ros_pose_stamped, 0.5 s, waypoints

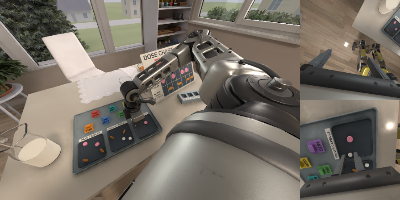R 327 -216 790, 0 0 -100, -95 32 0, 24. L 221 337 1107, 0 0 -100, 0 -100 0, 110. Base. Head -48 46. Camera 94 -60 1234, 47 -52 -72, -74 -67 0
right_pose: {position: {x: 0.3273, y: -0.2164, z: 0.7897}, orientation: {x: -0.582, y: 0.813, z: -0.002, w: 0.000}}
right_gripper: {position: 0.0240}
left_pose: {position: {x: 0.2214, y: 0.3372, z: 1.1074}, orientation: {x: 1.000, y: 0.000, z: 0.001, w: 0.000}}
left_gripper: {position: 0.1100}
base: {forward: 0.0000, left: 0.0000, turn_left: 0.000}
head: {pan: -0.839, tilt: 0.800}

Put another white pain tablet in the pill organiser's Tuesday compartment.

right_pose: {position: {x: 0.3273, y: -0.2175, z: 0.7733}, orientation: {x: -0.582, y: 0.813, z: -0.002, w: 0.000}}
right_gripper: {position: 0.0210}
base: {forward: 0.0001, left: -0.0001, turn_left: 0.000}
